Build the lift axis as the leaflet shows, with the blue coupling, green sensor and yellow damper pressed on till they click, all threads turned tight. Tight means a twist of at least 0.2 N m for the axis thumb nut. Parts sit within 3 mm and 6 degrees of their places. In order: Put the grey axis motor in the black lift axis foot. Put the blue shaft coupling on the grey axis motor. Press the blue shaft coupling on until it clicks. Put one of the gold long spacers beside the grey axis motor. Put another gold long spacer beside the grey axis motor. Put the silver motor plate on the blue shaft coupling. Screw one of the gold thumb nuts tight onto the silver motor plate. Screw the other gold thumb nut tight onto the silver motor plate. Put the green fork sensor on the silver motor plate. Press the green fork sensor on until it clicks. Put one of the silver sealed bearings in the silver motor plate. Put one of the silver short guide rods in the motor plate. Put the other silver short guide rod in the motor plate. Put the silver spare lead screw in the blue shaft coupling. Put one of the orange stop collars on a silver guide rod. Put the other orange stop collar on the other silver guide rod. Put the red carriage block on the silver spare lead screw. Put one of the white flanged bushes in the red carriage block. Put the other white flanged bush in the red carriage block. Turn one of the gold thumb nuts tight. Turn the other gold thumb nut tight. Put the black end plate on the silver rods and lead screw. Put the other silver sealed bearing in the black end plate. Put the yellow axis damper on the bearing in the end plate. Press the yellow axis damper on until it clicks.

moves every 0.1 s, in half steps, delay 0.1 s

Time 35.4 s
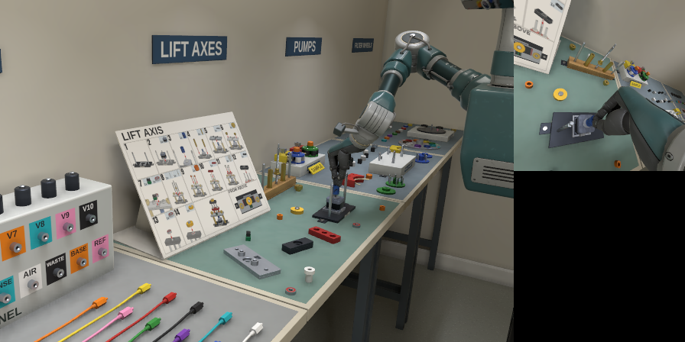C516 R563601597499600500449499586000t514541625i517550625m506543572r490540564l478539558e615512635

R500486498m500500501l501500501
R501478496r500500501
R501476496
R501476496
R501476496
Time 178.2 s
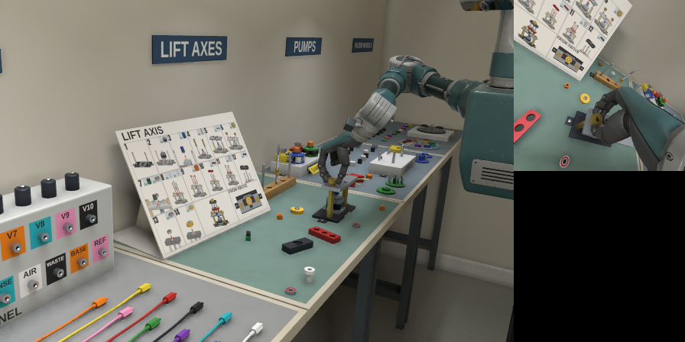C516 R557595583500600500424501565018t514530624i525562625m506563625r490542556l478541551e613528639

R501502496t502509498i499495499m500497499r500501500
R502504498t500501500i500499500m500499500r500500499
Rt500499500i500501500m500501500r500499500
R500502498500492498500t500498500i500501500m500502500r500499500
R501496496500460498500t500498500i500502500m500503500
R500492498500424500500t502503500i499498500m501500501r500499510l501498508
R502492498500404502500t502508499i498496499m501497500r500499509l501498507
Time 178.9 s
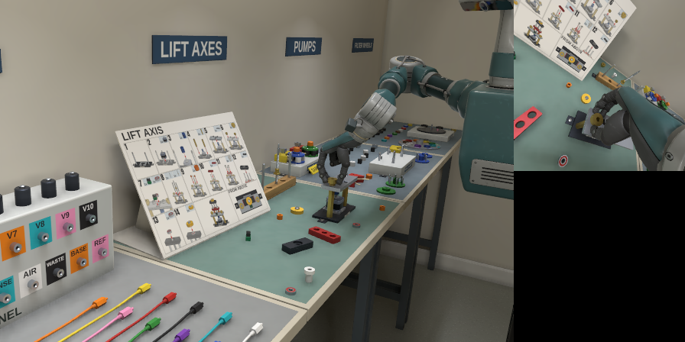C516 R557595583502600500418502557022t513527624i525564626m506565625r490541556l478541551e616528640

R502496498500398502500t502512497i498494498m500495498r500500504l500499503e598502537
R500502498500400502500t501514496i498492497m500494497r500500497l500500498
R501506496498406502500t500513496i499491497r500500497e555474510
R498506498498436502500r500500497l501501498e527466500
R498504498498476502500m500495499r500501497l501501498
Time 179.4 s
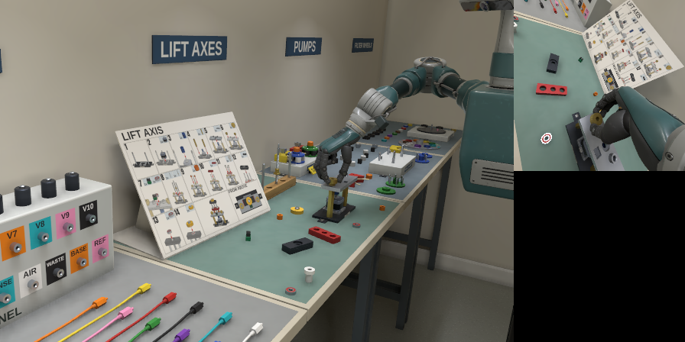C516 R557595583501600501405501469018t515530624i524563625m506564624r490540561l479539555e636524647

R500506498500524500500t500513496l501501498e497518503
R502506498500566500500
R500506498500592500500r500501498l500500498
R498504498502604498500
R498504498502606498500
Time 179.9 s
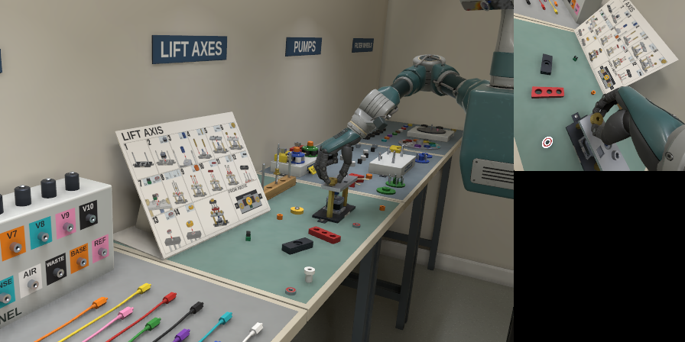C516 R557595583501600500400501501018t513531624i525563625m506564625r490541558l479541553e632527646

R500504498502606500500t504513497r500501499l500501499
R500504498502578500500
R500504498502538500500
hold
hold
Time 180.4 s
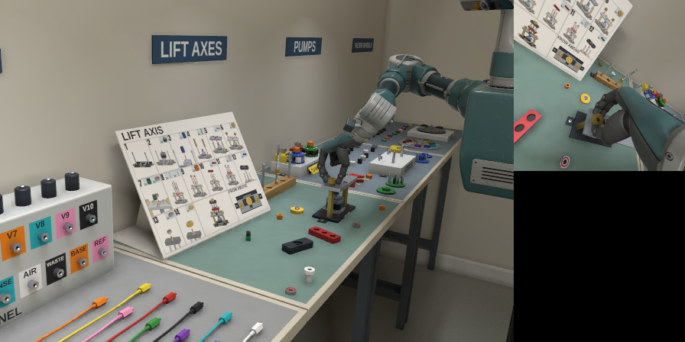C516 R557595583500600500425500566018t512530624i524562625m506564625r490542557l478542551e613528638

R500500498500500500500
hold
hold
Rt505514496i498494499r499501499
hold
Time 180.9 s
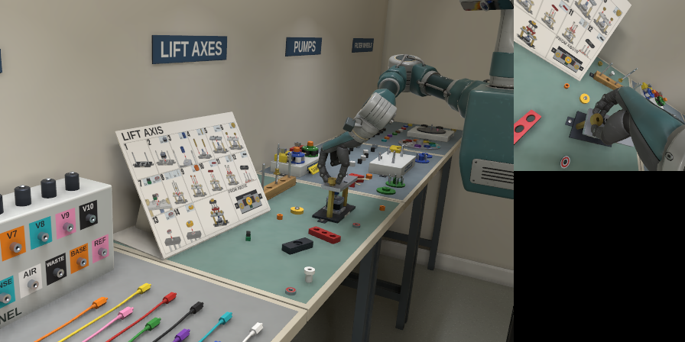C516 R557595583500600499425500566018t513530624i524562625m506564625r490542557l478542551e613528638

R500500498
hold
hold
hold
R500502498t502509498i499496499m500497499
